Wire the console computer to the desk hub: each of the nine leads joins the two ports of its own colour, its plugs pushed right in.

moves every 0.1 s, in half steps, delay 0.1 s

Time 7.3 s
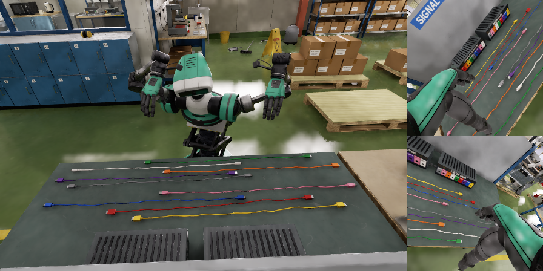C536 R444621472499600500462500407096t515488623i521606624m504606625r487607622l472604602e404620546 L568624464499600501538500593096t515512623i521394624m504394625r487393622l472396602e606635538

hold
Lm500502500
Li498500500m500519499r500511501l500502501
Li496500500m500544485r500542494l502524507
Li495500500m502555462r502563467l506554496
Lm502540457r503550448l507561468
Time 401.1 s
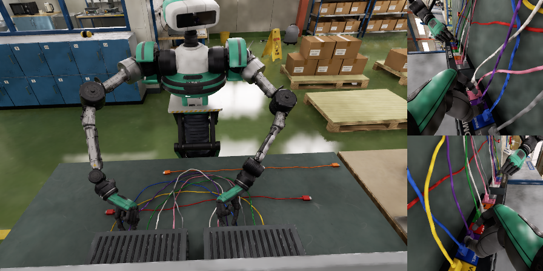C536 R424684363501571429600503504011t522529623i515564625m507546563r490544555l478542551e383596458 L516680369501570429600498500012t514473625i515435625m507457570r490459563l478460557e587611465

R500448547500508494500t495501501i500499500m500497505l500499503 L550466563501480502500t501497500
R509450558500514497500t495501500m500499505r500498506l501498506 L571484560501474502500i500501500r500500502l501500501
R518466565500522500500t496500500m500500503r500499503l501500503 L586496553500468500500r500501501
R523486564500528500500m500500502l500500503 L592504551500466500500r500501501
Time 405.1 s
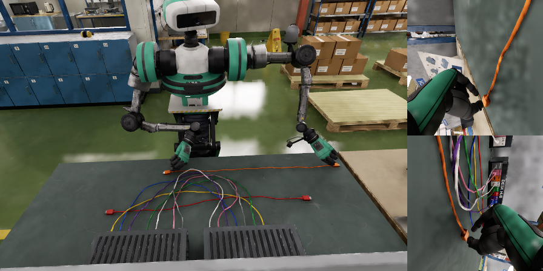C536 R457690445424564489514500401004t515533624i516560625m506544574r490540566l479539560e407650491 L650690447577564502497500600003t515466624i516439625m506456574r490460566l479461560e614583511

R503524500498498507500t501508498i501494498m500500499r500500499l500501499e514510517 L494524500498500491500t499507502i499494502m500500501r500500501l500500501
R497518500500498503500t499493503i498508503m500500502r500500501l500500501e504506517 L500520500499500496500
R493512498e499504517 L507512499
R489506496t499492502i499507502r500500501e493502516 L513504500
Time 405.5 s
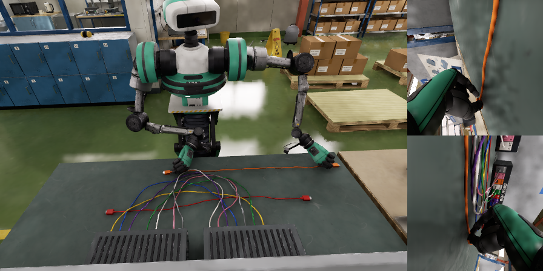C536 R457695445420559487516500401000t516540622i517554623m506544573r490540565l479540559e410652495 L649695447581559503496500600002t515466624i516441625m506456574r490460566l479461560e614591511

R489502499e493500514 L511502501
Ri500502500
Li500498500
Ri499502500
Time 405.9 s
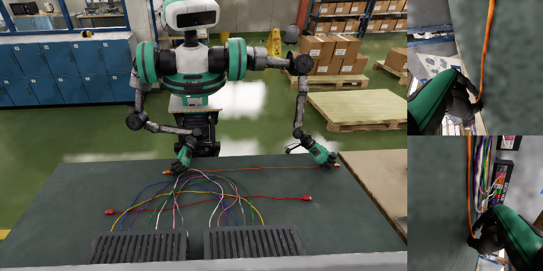C536 R456696444420559487516500401004t515532624i516560625m506544574r490540566l479539559e409652497 L651695447581558503496500600004t515467624i516440625m506456574r490460566l479461560e614592512

Li500498501
hold
R500502500500496500500t500505500i500498501 L500500500501502502500t500495500i500502501
R501502502500488500500i500497501e489502517 L498500501501508502500i500505500
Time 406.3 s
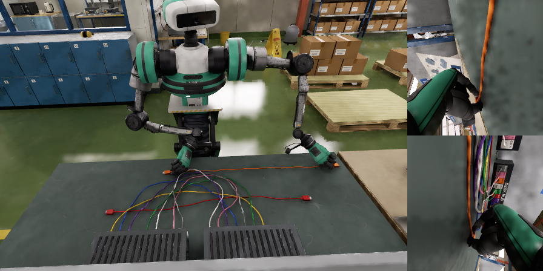C536 R456696445420559486517500401005t515532624i516560625m506544574r490540566l479539559e409652497 L651695447581558503497500600004t515467624i516440626m506456574r490460566l479461560e614591512

R503500503500486500500t500506500i500496500 L497502503500510500500t501495500i501506500
Rt500505500i501494500e493500516 Lt500495500i501507500
R501502502502496499500t500505500i501493500 Lt500496500i501508499
R500502500t501502499i501495499 L500502500t500499499i501505498
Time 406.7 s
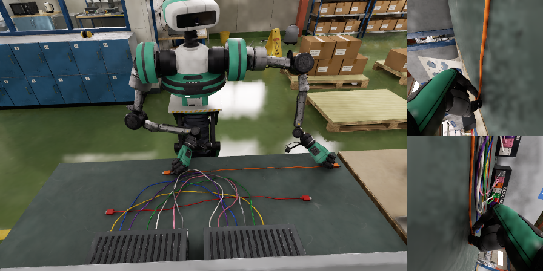C536 R456695445421559481523500403000t515538625i516558626m506544574r490540566l479539559e407652500 L650695447581558499501500600000t515462625i516443627m506456574r490460566l479461560e614590512

Rt501511497i502488496m500500499r500500499l500500499 Lt501490497i502514496m500500498r500500498l500500499
Rt502519494i503482493m500500497r500500497l501500497 Lt502483494i504519493m500500497r500500497l501500497
Rt502523492i504480492 Lt502479493i504521492m500500497r500500497
Rm500500497r500500497l501501497 Lm500500497r500500497l501500497
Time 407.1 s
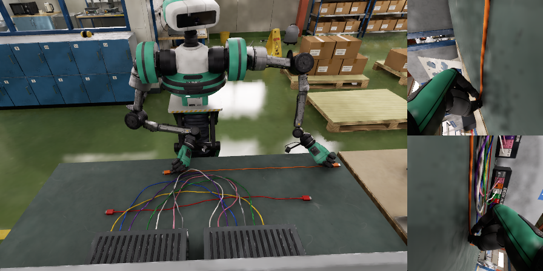C536 R456696445422559480524500403000t515537625i516553626m506544573r490540565l479539558e407652501 L650695447581558499501500600000t515463625i517447626m506456573r490460565l479461559e614590512

Ri504481492m500500497r500500497l501500498 Lt501479492m500500497r500500497l501500497
Rm500500497l500500498 Lt502479492m500500497r500500497
Rm500500497r500500497l500500498 Lm500500497r500500497l500500498
R499502498500502500500t502520493i503481493 Lt502481493i503518493
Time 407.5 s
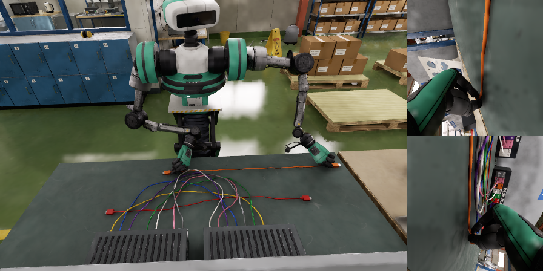C536 R456695445422559480524500403000t514539625i516554626m506544569r490540561l479539555e407652501 L650695447581558499501500600000t515463625i516448626m506456569r490460561l480461555e614590512

R500500500500504500500t502508497i502493497m500500501r500500501l500500501e508504509 L500498500t501492496i501506497m500500501r500500501l500500501
R501502502t501491499i499510499m500500505r500500504l500500503e509506516 L500498500501500502500t500508499i499489500m500500505r500500502l500500503
R501506504505502496500t502482499i494522500m500500506l500499503e504506520 L500498500502500506500t499515499i497481499m500500506r499499505l500501503
R497498500504502492500t502477501i496524499m500500505l500500502e496502517 L502496499501500510500t500517500i498481499m500500502r500500505l500500502
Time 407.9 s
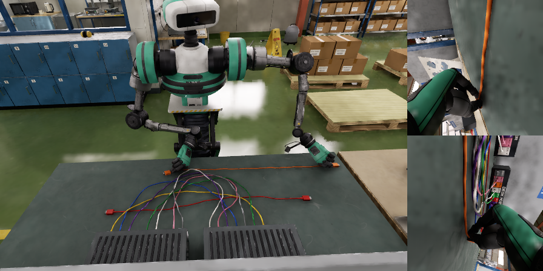C536 R456695445422559481523499403000t513542623i519551626m506544570r490540561l479540555e408653502 L650695447581559499501500600000t515464624i517445626m506456569r491460561l479461555e614590512

R499496498503500487500i497517498r500500502l500500502 L502494499499500511500t500510500m500500502r500499503l500500502
R497496500503500487500t500495500i499504499r500500502 L503494500500500513500i500496500m500500502r500500502
R496496498503500487500t500501500i500499501r500500502l500500502 L503496500500500513500i500500501l500500502
R493498498503500487500t500501500i500497501 L507498499500498513500
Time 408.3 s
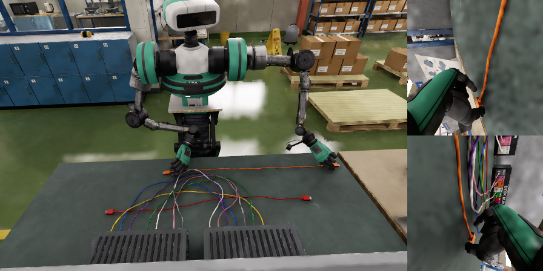C536 R456695445426565483522500402024t515520624i515575624m506544574r490540565l478539558e407653505 L650694447576565499502500600022t515479624i515427625m506457573r490460565l479461558e614586511

R489500499502500490500t500501500l501500501 L513498500501500510500i500502500
R486500496500500494500 L516500500500500506500
R486502496 L516502500
R487504497 L511504501
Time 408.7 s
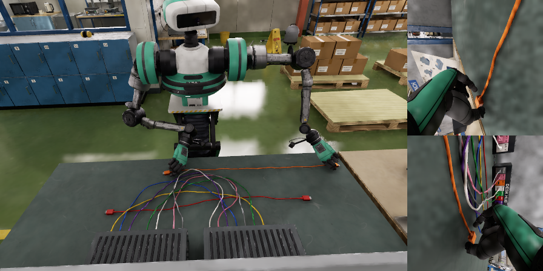C536 R454695444431571484522500402022t515521624i515572625m506544574r490540566l479539559e403651506 L653694447571570499501500600022t515479624i515428626m506456574r490460566l478461559e614584511

R493504498 L506504500
R499504498 L501504502
R500504500 L500504500
hold
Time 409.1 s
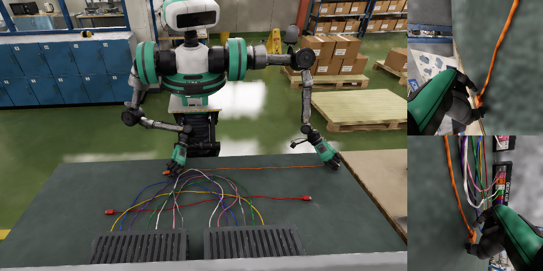C536 R453695444431571484522499402022t514522624i515572625m506544574r490540566l479539559e402651506 L654695447571570499501501600022t515479624i515428625m506456574r490460566l478461559e614585511

Lt500497500i500504499
Rt502500500i501499500 Lt501491499i502510498m500500498r500500498l501499498
Rt502504500i501496500 Lt501485497i502516496m500500497r500500497
R496502498502498499500t501504500i500495500 L496500501t501485497i502515497m500500497r500500497l501499497
R496500498 L494500502501502502500i501511498m500500497r500500497
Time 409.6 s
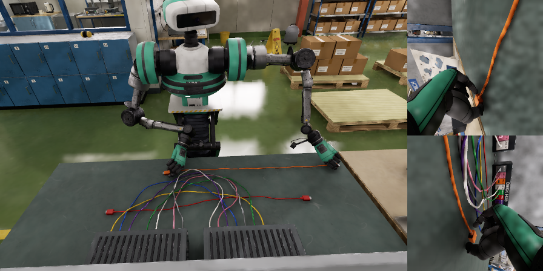C536 R453695444431571484522499402020t514522624i515572625m506544574r490540566l479539559e401651506 L654695447571570499501501600008t515470623i516438623m506457572r490460564l479460558e614585511

R496502498500498500500t501504500i500495500 L496498501t501492498i501509498m500500497r500500497l500500498
Rt501504500i501495500 Lt501496499i501505499m500500497r500500497l500500498
Ri501495500 L498500501t501498500i501503500m500500497r500500497l500500498
Rt501504500i501494500 Lm500500497r500500497l500499498
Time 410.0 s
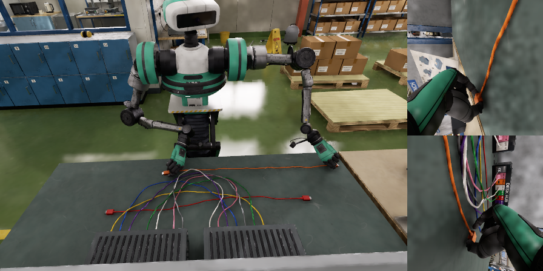C536 R452695443432571483523499403014t514526624i515567626m507544574r490540566l479539559e401650506 L653695447571571499502500600007t515470623i516438624m506457568r490460561l479460555e614585511

Rt501504500i501494500 Lt500495499i500505499m500500497r500499498l500499498
Rt501504500i501493500 Lt500493498i501506498r500499498l500499498
Rt501504500i501492499 Lt500494499m500499498l500499498
Rt501502500i501495499 Lt500495499i501505499r500499499
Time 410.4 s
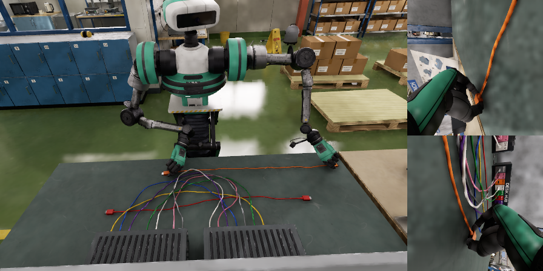C536 R452695443432571483523499403009t515530624i515564626m507544574r490540566l479539559e400650506 L653695447571571498502500600008t515470623i515438625m507456565r490459558l478459552e614585511

Rt501508498i502489497m500500498r500500499l500500499 Lt501494499i501506499
Rt502514495i503484494m500500497r500500497l500500497 Lt501492498i501508498m500499499r499499499
Rt502517494i503482493m500500497 Lt501490498i502510497r499499499
Ri503481493m500500497r500500497l501500497 Lt501489497i502511496
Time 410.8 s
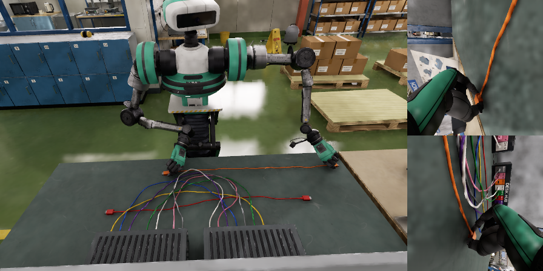C536 R452695443432571483523499403007t515531624i515562626m507544573r490540565l479539558e400650506 L653695447571571498502500600008t515470624i516438625m507455563r490458557l478458551e614585511

R500494500t502523492i504476490m500500497r500500497 L497492497t501485495i502515494
R502474496503498500500t503530488i506469486m500500497l501501498 L494468492500502500500t502476491i504523490r500499500
R497454487501494502500t503525491i505474489m500500497r500500497l500500498 L482446484500506500500t502481493i503518493r500499499
R481446474500484500500t502517495i503483494m500500497l500500498 L455444478500518500500t501490497i500510497
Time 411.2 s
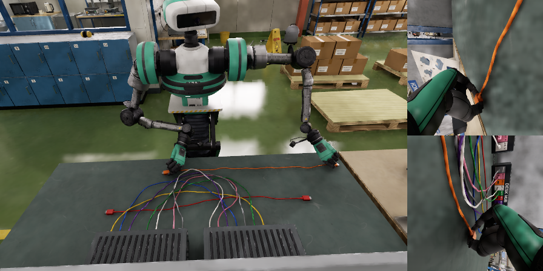C536 R453693443432571483524500403006t514531624i515561626m507544569r491540561l479540555e400650506 L653692447571571498503500600007t515469623i517439624m507455563r490458556l478458551e614582511

R462450464500476500500t502515495i502485495m500500497r500501497l500500498 L433454473500530500500t503491498
R451460460500470500500t503517495i503484495m500500497l500501498 L423464471500536500500t504488497i500513496
R448468457500466500500t503520493i503481493m500500497e412434485 L423470468500536500500t504484495i502516494
R450474453500466500500t503523492i504477491r499501499l500501499e415426485 L422474463500538500500t503480493i503519492
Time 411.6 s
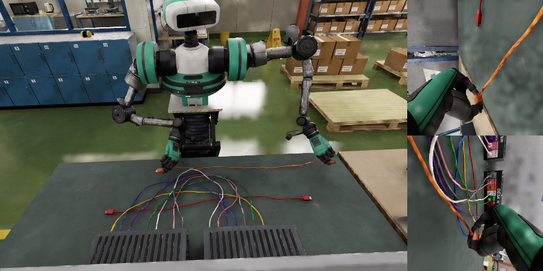C536 R444682435436571471542500409007t514531624i516561626m507544565r491541558l479540552e384640503 L638681440569570482525500597008t515470624i516439625m507455563r490457556l478458551e613570511

R455478452499466498500t504526490i505474489m500501498l500501499e426424489 L421478459500538500500t503477492i504521491
R459482451499466498500t504529489i505472487r499501499e435424491 L423484455501538502500t503475490i505524489
R463488450500466500500t504531487i506469485r500501499 L425488448501538502500i504523490
R469490445500466500500r500502499 L424492441500538500500
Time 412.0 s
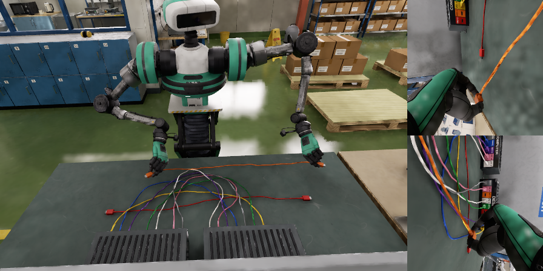C536 R436678425444571457561500421007t515531624i515561626m507545563r490541557l478541551e372628501 L623677432563570467548500588007t516469624i516439624m507455563r490457556l478458551e612569510

R472496442500466500500 L423498436498538501500t502474489i504525488
R477500441500466500500t505531487 L425500432498538501500t504475490i498526488
R482500442500466497500 L428500433500538500500t507476490i498526487
R491500442500468497500 L430502436501534502500
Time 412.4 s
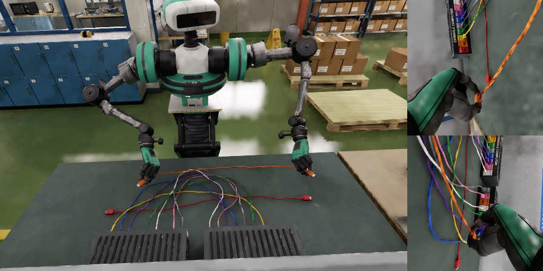C536 R430677411458571443581501441007t514531624i516561626m507545563r490543556l478542551e365614498 L604676416549570448573500569006t512468623i518439625m507455563r490457556l478458551e614579510

R498502447499470498500 L436502442501530502500
R505502459500478500500 L451502457498524501500t507475490i502526488
R508502472500486500500 L467500470498516501500
R512502480500490500500t504525491i504475490 L475500477498510501500t507477491i502523489
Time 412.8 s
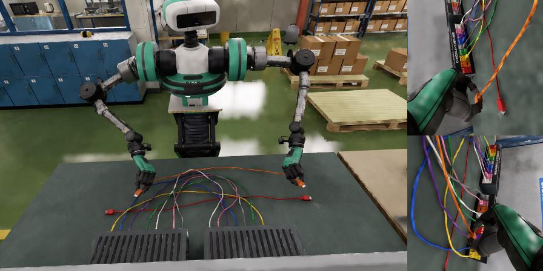C536 R430677400469571437590500457007t515531624i516561626m507545563r490543556l478542551e365613494 L592677405538570440585500553006t515468623i518439625m507455563r490457556l478458551e614590509

R511502483500490500500t503517495i502483494m500500499l500501499 L475500477498510501500t505485495i500516494m500500499
R509502479499490498500t503515496i502485495 L476500478500510500500t503491498i500509497
R509502479500490497500 L475500479502510499500t500490497
R510502481502490499500m500500501 L476500478502510499500t499490497
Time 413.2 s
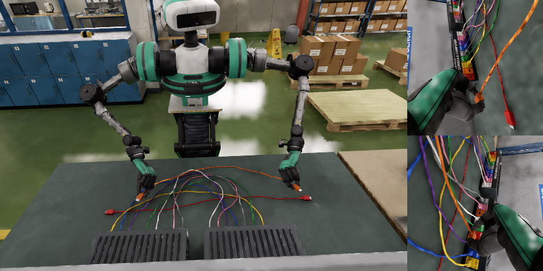C536 R432678397474571434593500463008t515531624i515561626m507545562r490543556l478542550e366613492 L587677401533570437588501547008t519470624i516439624m507455562r490457556l478458551e613593507

R518504475500488500500 L471502472503512500500t499487497i502511497m500500501
R528504468500486500500 L463504468503516500500e492496450
R534506466500486500500 L459504464500516500500e489496447
R539506462500484500500 L455508462500518500500i502513496e486498446
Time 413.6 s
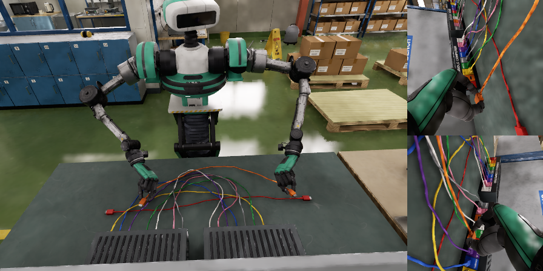C536 R436679391480571433596500471008t516530625i515561626m507545563r490543556l478542550e368614486 L580678395527571434592500538008t518469624i516438625m507455562r490457556l478458551e612593499

R552510453500482500500 L440512451500524500500
R566512445500478500500t502517494i503483494l500499501 L427514438500528500500
R570516441502476499500t502520493i504480493 L425516432500530500500
R565520443502476499500t502525491i504476490e561450402 L431520433500530500500t499486496i502515495
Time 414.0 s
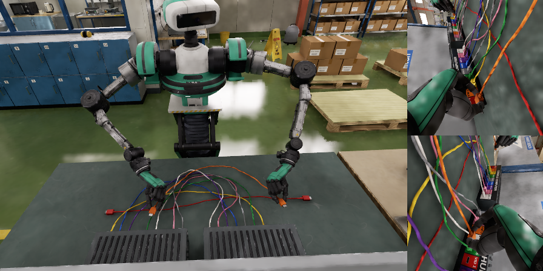C536 R448681381489571430599500484008t516531625i515561626m507545563r490543556l478542550e376614473 L567680384516570431598500522008t518469624i516438625m507455563r490457556l478458551e607594484

R545520454502480499500t502527489i504473488e564422402 L455520444500524500500
R517520465500486500500t504529487i500470485e567410415 L481522459500518500500t499483495i503518494
R495514473500492500500t509529487i497469484e561422436 L494516471500514500500t500482494i503519493
R491504486500496500500t512526489i501471486e537454466 L498506486t500488497i502513496
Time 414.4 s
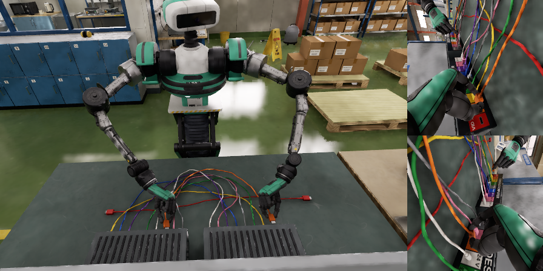C536 R458685370500571430600500499005t510533623i520560626m507545563r490543556l478542551e389600453 L557685372503571429600500504007t516469624i515439625m507455563r490457556l478458551e597598469

Ri503472487
Rt508520493i502481492m500500499l501501499 L500498500t501488496
Rt504515496i501486495
Rt501515495
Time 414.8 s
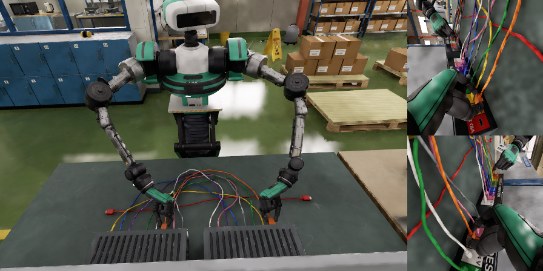C536 R457685368501571429600499501007t519531624i515561626m507545562r490543556l478542550e394594449 L556686370500570429600500501008t516470624i515439625m507455563r490457556l478458551e594600467

hold
hold
Re495508504
Rt499515496m500500501l500499501e489518509
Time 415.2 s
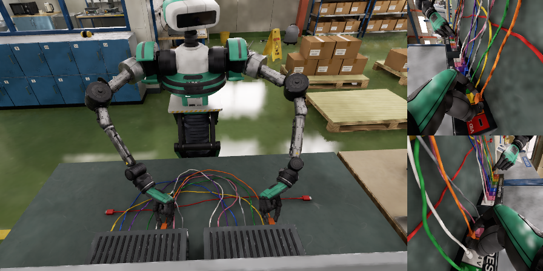C536 R457686368501571430600500501007t519531624i515561626m507545562r490543556l478542550e394594449 L556686370501570429600500501008t516470624i515439625m507455563r490457556l478458551e595600467

Re488520510
R500498500
Re492514509
R502498499
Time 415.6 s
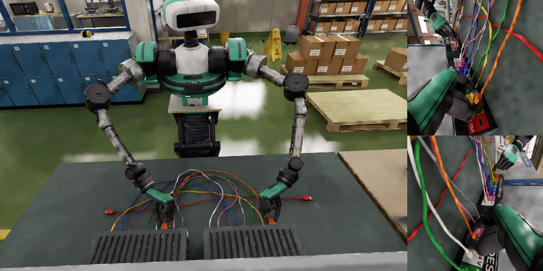C536 R457686368501571430600500501008t518531624i515561626m507545563r490543556l478542551e392597451 L556686370501570429600500501008t516470624i515439625m507455563r490457556l478458551e595600467

R499500498
Re495512507
R500498500498500501500
Rt499515495i503485495
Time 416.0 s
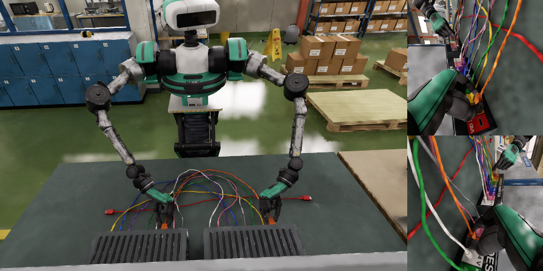C536 R457686368501571430600500501008t517531624i515561626m507545563r490543556l478542551e391600453 L556686370501570429600500501008t516470624i515439625m507455563r490457556l478458551e595600467

hold
Re495512507 Lt499488497
hold
hold
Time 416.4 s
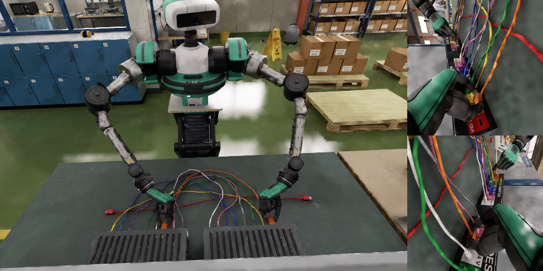C536 R457686368501571429600500501007t515531624i516561626m507545563r490543556l478542551e390601453 L556686370501570429600500501008t515470624i515439625m507455563r490457556l478458551e595600467

R500498500499500498500
Re495512507 Lt502487496
hold
Re497512505
